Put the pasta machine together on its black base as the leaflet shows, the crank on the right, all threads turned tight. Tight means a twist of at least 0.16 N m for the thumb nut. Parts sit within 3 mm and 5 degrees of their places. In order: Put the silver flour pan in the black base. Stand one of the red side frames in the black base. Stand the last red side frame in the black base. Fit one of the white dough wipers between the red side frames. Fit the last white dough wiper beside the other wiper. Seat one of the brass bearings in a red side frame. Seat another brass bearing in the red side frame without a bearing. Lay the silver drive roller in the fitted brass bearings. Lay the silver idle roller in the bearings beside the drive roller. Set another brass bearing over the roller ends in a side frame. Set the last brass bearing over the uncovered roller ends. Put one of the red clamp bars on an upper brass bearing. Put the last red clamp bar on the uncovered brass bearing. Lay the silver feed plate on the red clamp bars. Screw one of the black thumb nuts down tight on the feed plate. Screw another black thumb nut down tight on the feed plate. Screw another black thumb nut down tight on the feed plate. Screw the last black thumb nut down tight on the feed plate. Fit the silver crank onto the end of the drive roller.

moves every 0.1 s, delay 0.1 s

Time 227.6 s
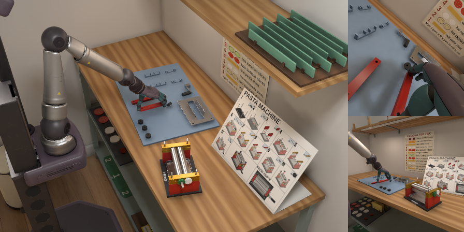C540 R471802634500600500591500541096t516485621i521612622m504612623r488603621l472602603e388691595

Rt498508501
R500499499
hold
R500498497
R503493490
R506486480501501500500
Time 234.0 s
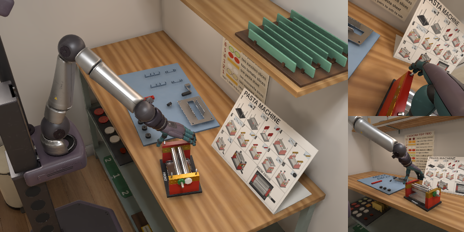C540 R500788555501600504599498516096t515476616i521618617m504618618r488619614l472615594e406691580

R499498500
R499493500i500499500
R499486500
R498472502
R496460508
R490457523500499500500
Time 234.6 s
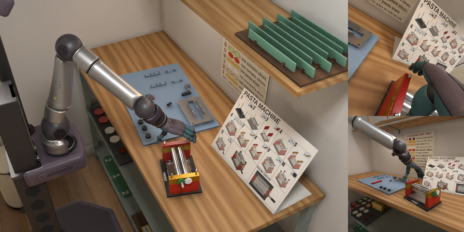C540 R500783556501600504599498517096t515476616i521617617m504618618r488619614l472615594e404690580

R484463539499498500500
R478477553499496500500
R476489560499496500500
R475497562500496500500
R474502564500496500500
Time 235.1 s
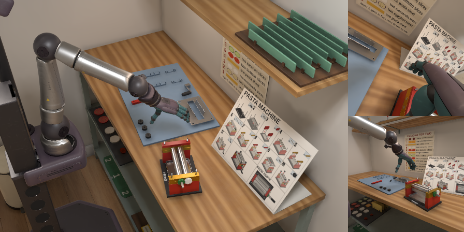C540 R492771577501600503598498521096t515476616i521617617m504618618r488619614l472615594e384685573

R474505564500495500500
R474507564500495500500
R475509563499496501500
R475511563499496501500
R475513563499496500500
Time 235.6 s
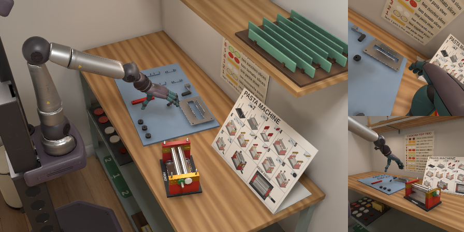C540 R482774600501600502596499526096t515476616i521617617m504618618r488619614l472615594e379685567

R474515563500496500500e500501518
R474517562500496500500
R475519561500496500500
R475520560500496500500
R476522560500496500500
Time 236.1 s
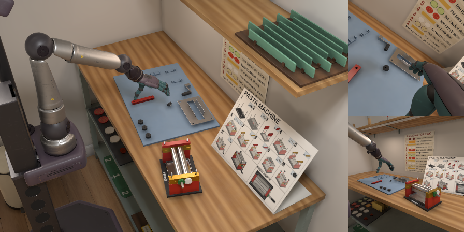C540 R472781626501600501595499532096t515476616i521617617m504618618r488619614l472615594e379686574

R476524560500496500500
R477526558500496500500
R479533552500496500500
R482539543500497501500
R488541528
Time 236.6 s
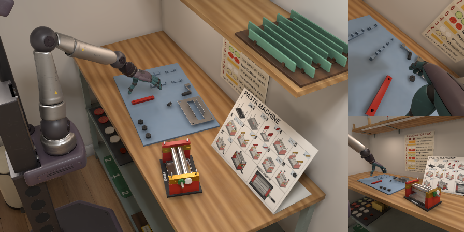C540 R462794652501600500593500538096t515476616i521617617m504618618r488619614l472615594e378691597

R493536514
R497523504
R499511500
hold
hold
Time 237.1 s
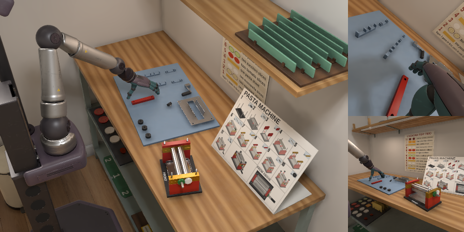C540 R460804656500600500592500538096t515476616i521617617m504618618r488619614l472615594e379695605

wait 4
R500499498
hold
hold
R500507498
R499515498
R499521498
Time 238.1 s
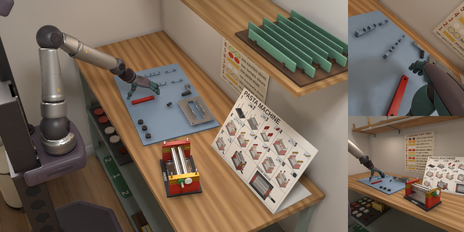C540 R460805656500600500592500538096t515476616i521617617m504618618r488619614l472615594e380695606

R500520499500499499500
R500514499
hold
hold
hold
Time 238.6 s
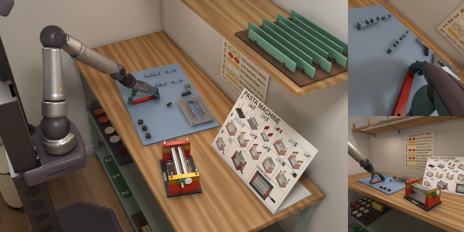C540 R460811656501600500592499539096t515476616i521617617m504618618r488619614l472615594e381698610

hold
Rt500508505i500490507m500489507r500489507l500490507
Rt500511507
Rt500504503i500499500m499500500r500495503l500496503
R499501498t500505501i499500499m500499499r500499500l499500500
Ri499499499
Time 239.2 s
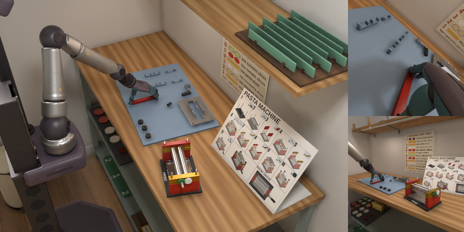C540 R460811656501600500592499539096t515481620i521613621m504614621r488610620l472607600e381698610

Ri500498499
R499496498t500509503i500493502m500495502r500495502l500496503
R499488499t500509503i500491503m500494503
R499478499t500509503i500491503
R500470499t500511504
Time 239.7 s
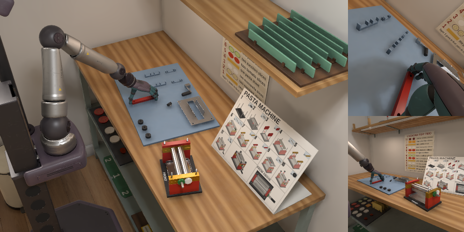C540 R460808656501600500592499539096t515483620i521611621m504611623r488605622l472603603e380696608

R500472498t500513504i500492503
R500481499t500515504
Rt501516504i500491503
hold
Rt500513503i500488504m499494501
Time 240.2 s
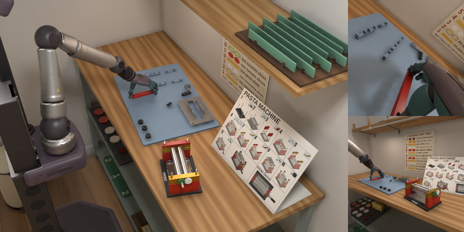C540 R460801656501600500592499539096t516485622i521613621m504612623r488605622l472603603e379694603

hold
R500498497
R503495488500501500500
R507490476
R512484460500502500500t499512503i500487505m500494501
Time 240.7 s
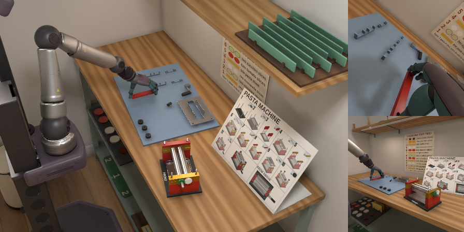C540 R461800653501600500592500538096t516485622i521612621m504612623r488605622l472603603e379693601

R517479446500502500500
R519476437500503501500
R521475433499503501500
R520474433499503501500
R520474433499503500500
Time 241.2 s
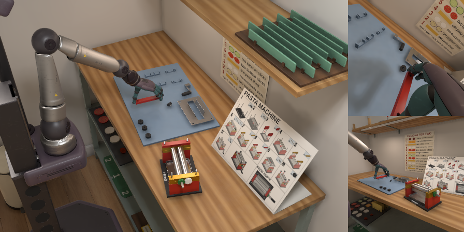C540 R469791629500600499594500535096t515484621i522612621m504611623r488605622l472603603e382687583

R520474433499503500500
R521474432499503500500
R521475432499503500500
R522476432499503500500
R521479432499503500500
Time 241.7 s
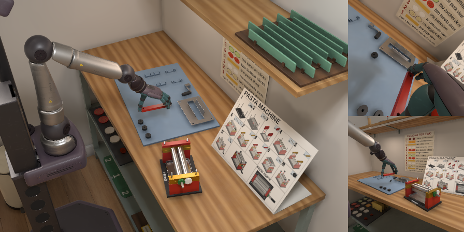C540 R478781602500600498595501531096t515484621i522612621m504611623r488605622l472603603e380685567

R522481431499503500500
R522483431499503500500i499486504m500495501
R522485430499503500500
R522487430499503500500
R522489430499503500500e528504525
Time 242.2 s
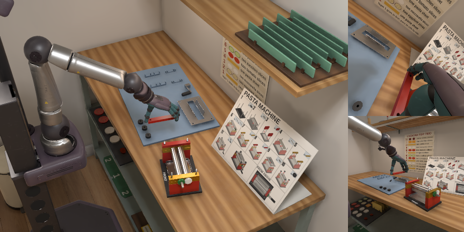C540 R487774574499600498596502526096t515484621i521611621m504611623r488605622l472603603e382685569

R523492429499503500500
R523494429499503500500
R523496429499503500500
R522498429499503500500
R522500429499503500500
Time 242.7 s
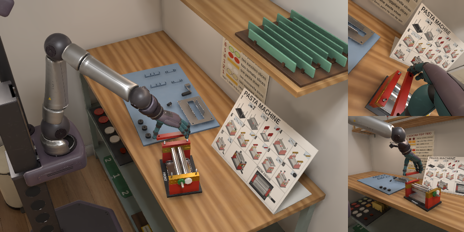C540 R497771545498600497597502522096t515484621i521611621m504611623r488605622l472603603e400689577

R522501429499504500500
R521505430e556521484
R519509434499503500500e553523480
R514517449t499512503m500496501
R509522467
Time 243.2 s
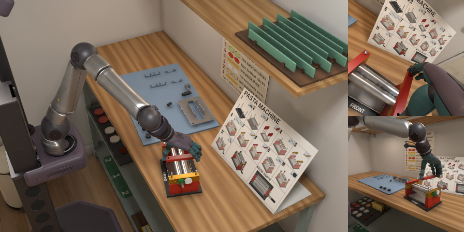C540 R507774517497600496598503518096t515484621i521611621m504611623r488605622l472603603e422697571

R504518485500501500500
hold
R499502499
hold
hold
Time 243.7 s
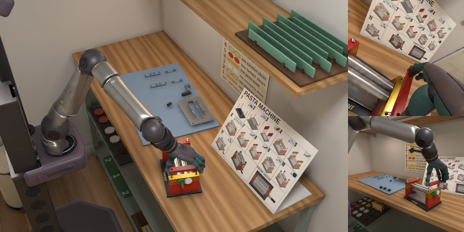C540 R508779513497600496598503517096t515484621i521611621m504611623r488605622l472603603e426699569

hold
hold
R499499502
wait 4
R499500500501500500500
R499502500502500500500
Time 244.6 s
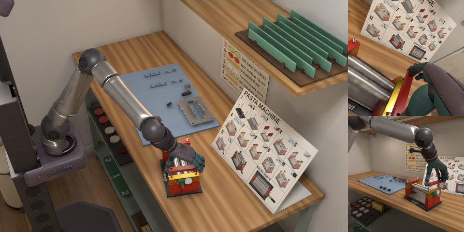C540 R508779514497600496598503517096t515484621i521611621m504611623r488605622l472603603e426699569

R499503500
R499504499502500500500
R499505500
R499508500
R499512500500500499500
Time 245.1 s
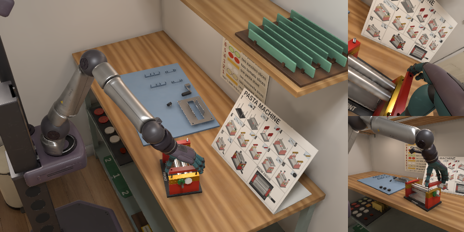C540 R508781514497600498598503517096t515484621i521611621m504611623r488605622l472603603e427700568

R499515499
R499512499
hold
R499502500
hold
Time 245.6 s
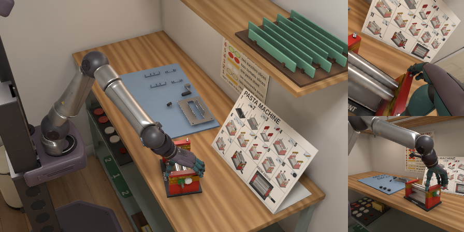C540 R508786514498600498598502517096t515484621i521611621m504611623r488605622l472603603e428700567

hold
hold
R498504501499500498500
R498508501498500497500
R497508501498500497500
R498505501498500498500
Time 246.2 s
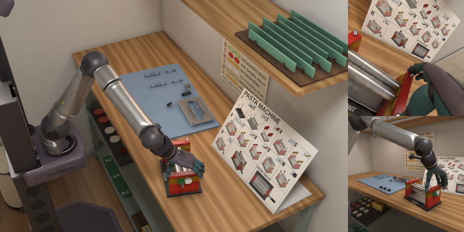C540 R508788514500600497599500517096t515484621i521611621m504611623r488605622l472603603e428700567

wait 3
Rt501509502i500490503m499497500
R499500500t500503501i500497501m500499500
Rt500499499i500501499m500501499r500501500l500501500
Rt500496498i500502499m500503499r500504499l500503498
Rt500495497i500504497m500505497r500506497l500504497
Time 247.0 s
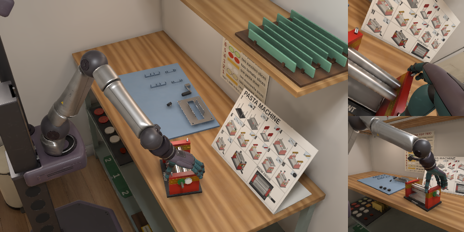C540 R508788514501600495599500517096t515482620i521613620m504613622r488606622l472603603e427700568

Rt500493496i500506496m500505497r500511494l500509493
Rt499496498i500503498
Rt500499499m500501499
hold
hold
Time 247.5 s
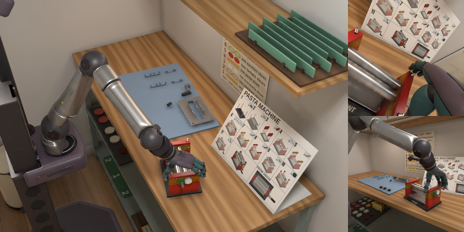C540 R508788514501600495599500517096t515477617i521618617m504618619r488618616l473609599e427700568

R499498500i500499500r500500499
R498493500l500504497
R499486501
R500475510l499504497
R502468522l499503498
R505472540501498500500e480490521
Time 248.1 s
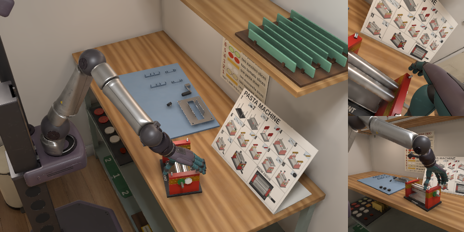C540 R508782516501600496599500517096t515477617i521617617m504618619r487618615l472614595e424698569

R507481554e480491525
R508492565501497500500e481493526
R509497568501497500500
R509499569501497500500
R509501569501497500500
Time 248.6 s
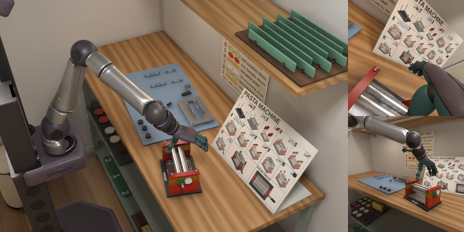C540 R511777539501600497598500520096t515477617i521617617m504618619r487618615l472614595e417695578

R509503569501497500500
R509504569501497500500e491501524
R509506569501497500500e494504525
R509507569501497500500e497506526
R509509568501497500500
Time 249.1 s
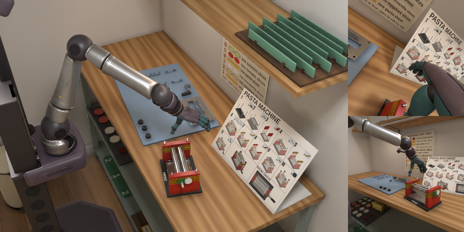C540 R515780570501600498597500525096t515477617i521617617m504618619r487618615l472614595e412695589

R509510568501497500500
R509512568501497500500
R509513567501497500500
R509514567501497500500
R509515567501497500500e506519532
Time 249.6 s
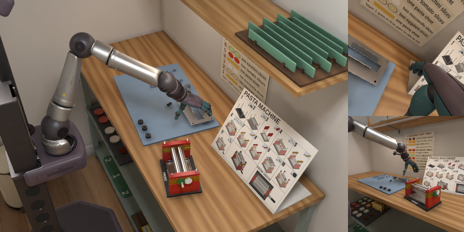C540 R519785599500600499596500529096t515477617i521617617m504618619r487618615l472614595e412700599

R509516567501497500500e507522534
R509517566501497500500
R509519564501497500500
R508521560501497500500
R506523547
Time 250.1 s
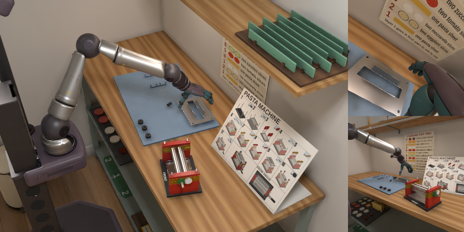C540 R523792626500600500594500533096t515477617i521617617m504618619r487618615l472614595e415709613

R504523530
R501517514
R500509504
hold
hold
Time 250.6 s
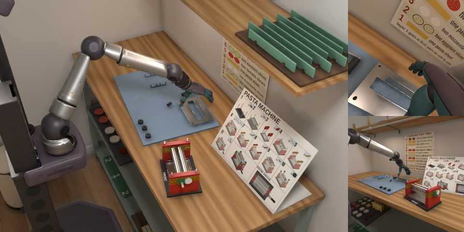C540 R524799634500600500594500534096t515477617i521617617m504618619r487618615l472614595e417713616

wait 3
R500499498
hold
R500499497
R500499498
hold
hold
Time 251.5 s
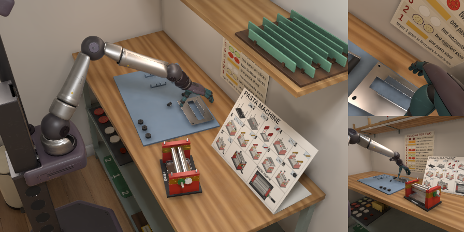C540 R524799634500600500594500534096t515477617i521617617m504618619r487618615l472614595e417713616

hold
Rt500501501i500499502m500499501r500499501
Rt500504503i501495504m501496502r499482503l500493505
Rt500508505i502491506m501493504r501439492l502464511
Rt500510505i502491505m502491505r502428464l506434493
Rm501493504r502452453l506438460
Rr501484467l503468456
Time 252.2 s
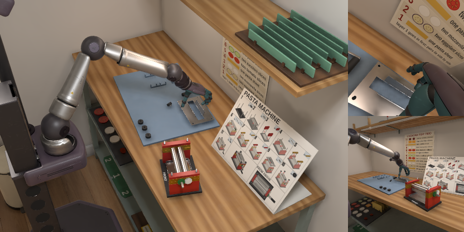C540 R524799634500600500594500534096t515485622i523608623m506609624r489546593l477556599e418713616

hold
Rr501500497l501500491
R499501499t500505501i500495501m500493500r501500494l501500496
R499507499t500512501i500488501m500487500
R499515498t500512501i500488500m500488500
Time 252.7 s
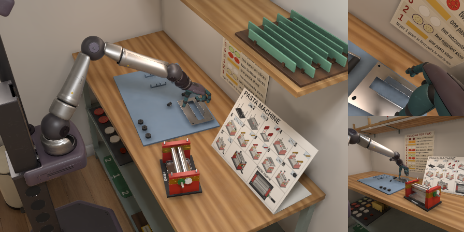C540 R524799634500600500594500534096t515491624i523602626m506602625r490540568l479539560e418713616

R500520498t500513500i500492499m500488500
R500521498t500505500m500495500e507507502
R500514499t500505500i500495500m500495500e505506502
R499507498501500499500t500504500i500497500m500499500e503504502
Rt501509500i500496500m500496500r500500498l500500499e501501501
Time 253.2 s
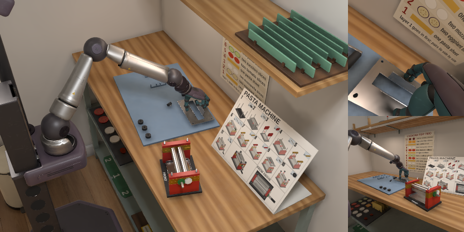C540 R524806634500600500594500534068t515505624i523589625m506589625r490540566l479539559e420715617

Rt500502500i500498500m501498500r499500500l500501500
R500499499t500498500r500500501l500500501
Rt500497500r500500501l500500501
Rt500511500i500488500m500488500
hold
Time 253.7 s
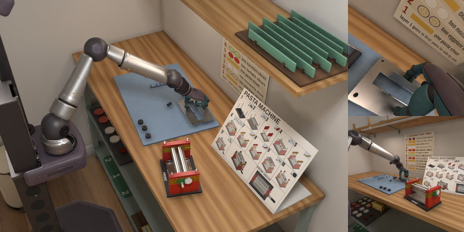C540 R524806634501600501594499534063t515508624i523586625m507586625r490540566l479539560e420715617

Rt500511500i500488500m500488500
Rt500503500i500495500m500495500
Rt500501500i500499500m500499500
Rt500507499i500498500m500497499r500500498l500500499
Rt501513498i500495499m499495498r500500497l501500497
Rt501514498i500494499m499494498r500500497
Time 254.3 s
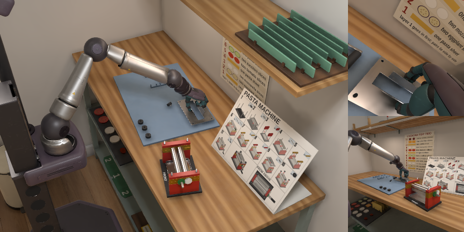C540 R524806634501600501594499534042t515518625i524575626m507575626r490540565l479539559e420715617

R499495499t501515497i499491498m500491497r500500497l501501497
R499487499m500491498r500500497
R499477499r500500497l500500498
R500468499r500500497l500500498
R500469499500500500500
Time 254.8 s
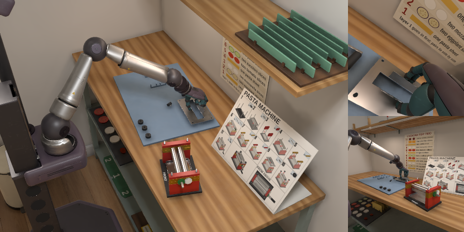C540 R524803634501600501594499534040t515519624i523574625m506574625r490540560l479540555e418714616

R500479499r500501497l500501498
hold
hold
Rr499501499l500501498
hold
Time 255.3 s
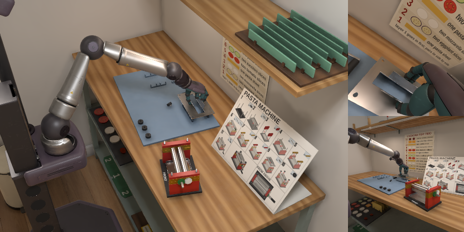C540 R524796634501600500594499534040t515519624i523574625m506574625r490541557l478541552e417713616

R499496497
R497491489r500502499
R495484478500501500500
R492474462500502500500
R489468450500503500500
